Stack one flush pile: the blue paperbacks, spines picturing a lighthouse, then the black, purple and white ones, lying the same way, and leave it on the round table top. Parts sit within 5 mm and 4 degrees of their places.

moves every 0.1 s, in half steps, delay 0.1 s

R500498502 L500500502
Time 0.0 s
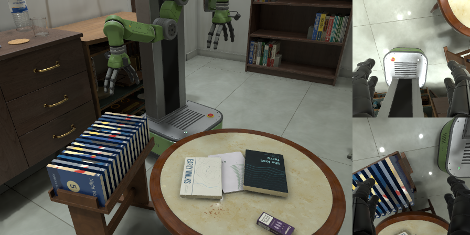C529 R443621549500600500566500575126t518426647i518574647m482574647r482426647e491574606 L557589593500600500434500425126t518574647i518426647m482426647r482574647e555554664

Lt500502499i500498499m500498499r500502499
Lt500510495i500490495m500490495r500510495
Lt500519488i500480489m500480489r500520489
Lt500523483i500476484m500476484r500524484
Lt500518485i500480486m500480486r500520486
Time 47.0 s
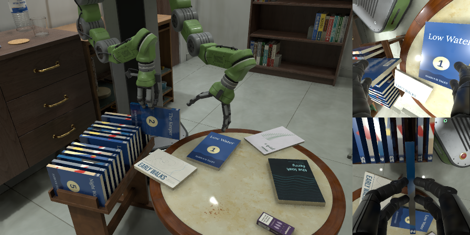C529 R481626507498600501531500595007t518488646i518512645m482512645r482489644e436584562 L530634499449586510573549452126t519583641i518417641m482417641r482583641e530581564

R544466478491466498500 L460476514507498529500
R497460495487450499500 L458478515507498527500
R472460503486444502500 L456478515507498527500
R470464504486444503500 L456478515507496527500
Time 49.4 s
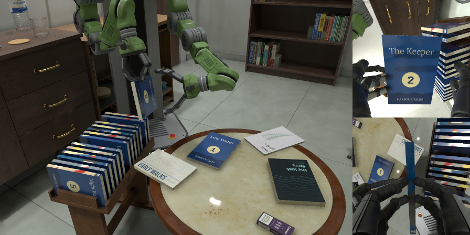C529 R469596504518594471404523515007t518488646i518512645m482512645r482489644e421580575 L488614511404522514517594470126t519583641i518417641m482417641r482583641e523579572

L453510508499498502500
L460508506499500502500
L472506505t500497502i500502502m500502502r500497502
L485504504t500491505i500508505m500508505r500491505
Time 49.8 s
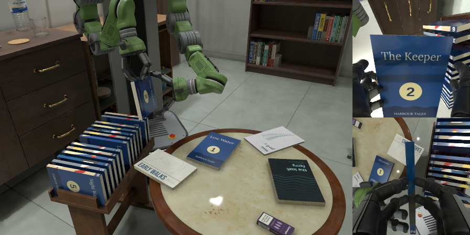C529 R469596504518594471404523515007t518488646i518512645m482512645r482489644e421580575 L477616512403521514516594470126t519583641i518417641m482417641r482583641e518583575

Lt500488505i500512505m500512505r500488505
Lt500490503i500514504m500514504r500488504
Lt500498501i500501501m500501501r500497501
Lt500495502i500515506m500515506r500487505
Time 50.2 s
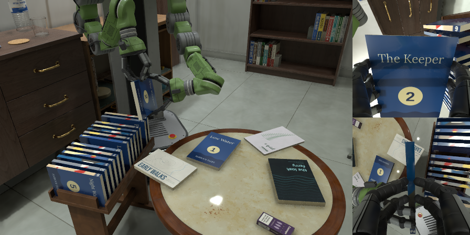C529 R469596504518594471404523515007t518488646i518512645m482512645r482489644e421580575 L475617513403521514516594470126t519575645i518423644m482424644r482576645e517584576

Rt500520489m500469482r500531481 Lt500484505i500531508m500531508r500470508
Lt500475505i500545507m500545507r500458507
R500498502t500516493i500476488m500476488r500524488 Li500543506m500543506r500457506
Rt500505498i500491497m500491497r500509497 Li500541506m500541506
Rt500499500i500501500m500501500r500499500
Rt500499500i500501500m500501500 Lt500474506
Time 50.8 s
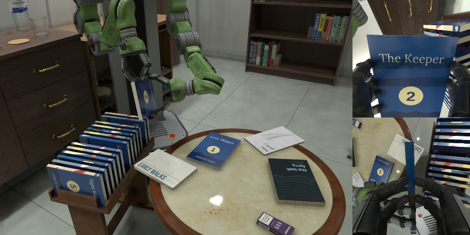C529 R469596504518594471404523515009t518487646i518512645m482513646r482488645e421580575 L476617513403520514515594470126t519575645i518426646m482426646r482575645e517584576

Rt500499499i500501499m500501499r500499499
Rt500499499i500501499m500501499r500499499
Rt500499500r500498500
Rt500499500r500499500
R499496502
R494474510r500501500e505494497
R487456514t500499501i500501502m500501502r500498503e503484495 L502498501e500502498
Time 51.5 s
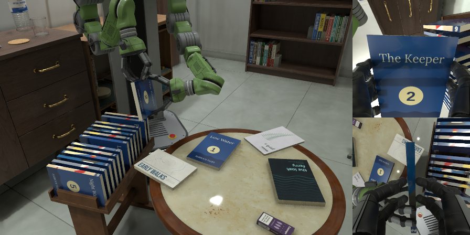C529 R469596504518594471404523515014t518485646i518516645m482516645r482486644e421580575 L476617513403521514516594470126t519575645i518426646m482426646r482575645e517584576

R473468499500508500500t500501500i500499500m500499500r500500501e499488494 L514504498500500498500e506498492
R457498478504518501500t500510497i500487496m500487496r500511496 L531512492497500495500e514494484
R446526458508532498500t500501500i500499500m500499500r500502500 L546520488496500485500t500473506i500539506m500539506e520486480
R440544449510542498500t500497501i500502502r500497502e498510486 L558524485494502475500e520486480
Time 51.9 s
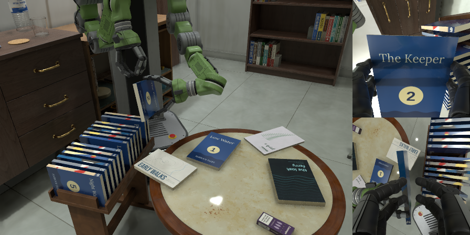C529 R461591502516595472406523524004t518490645i518510644m482511644r482490644e421579572 L480620511404524514519593469126t519575645i518426646m482426646r482575645e520583573

R439548448510548498500t500494502m500506503r500493503 L566528483491504465500
R441546449510552498500 L570530482490504459500
R442546451510554498500 L572528484489504455500
R444544452510554498500 L568528485488506454500
